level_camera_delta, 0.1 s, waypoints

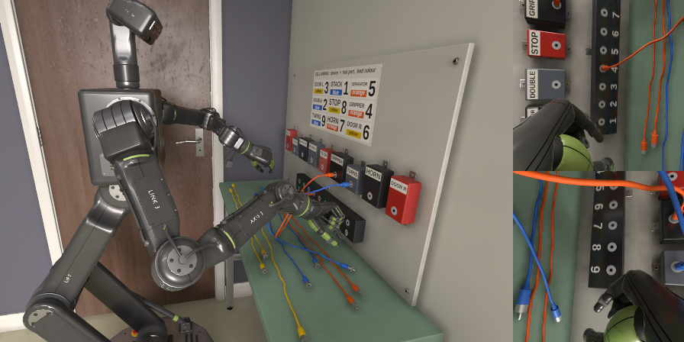R 232 401 696, 63 71 -32, 51 -7 86, 13, tips 15 28 125, 15 67 126, 7 44 74, -10 40 66, -21 39 59. L 46 333 1116, 24 74 63, -95 3 32, 12, tips 15 -28 124, 16 -65 126, 6 -43 74, -10 -40 66, -21 -39 59. Base. Camera 497, 1 29 96, 100 -2 0

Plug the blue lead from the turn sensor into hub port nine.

R504508499500509499500t500500500i500500500m500500500r500500500l500500500 L500519528502481498499t501500500i500500500m500500500r500500500l500500500 B500500500
